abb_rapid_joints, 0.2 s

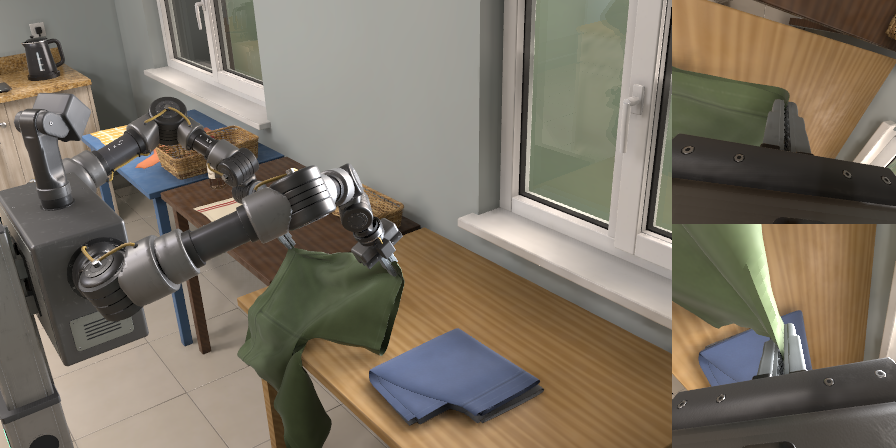R joints 112 25 -125 83 -52 -1 -120, 709 -250 984, 47 0 -88, 88 0 47, 3. L joints 108 16 -125 95 -53 -13 78, 647 155 920, 47 -1 -89, 89 0 47, 3. Torso joints 704. Base. Camera -189 -1485 1836, 47 77 -43, 83 -55 -8
T_ROB_R: MoveAbsJ [112.3,24.6,-125.0,82.7,-52.4,-0.5,-120.4], vmax, fine, tool0;
T_ROB_R: g_MoveTo 3.2;
T_ROB_L: MoveAbsJ [107.9,16.3,-124.7,95.2,-53.0,-12.5,77.5], vmax, fine, tool0;
T_ROB_L: g_MoveTo 3.1;
Set_torso [704.3];
Set_base [0.0,0.0,0.0];

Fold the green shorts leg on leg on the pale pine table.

T_ROB_R: MoveAbsJ [112.0,24.2,-125.0,82.1,-52.1,-0.7,-120.6], vmax, fine, tool0;
T_ROB_R: g_MoveTo 4.7;
T_ROB_L: MoveAbsJ [107.7,16.6,-124.8,95.3,-52.5,-13.5,77.3], vmax, fine, tool0;
T_ROB_L: g_MoveTo 0.0;
Set_base [-0.1,0.0,0.0];
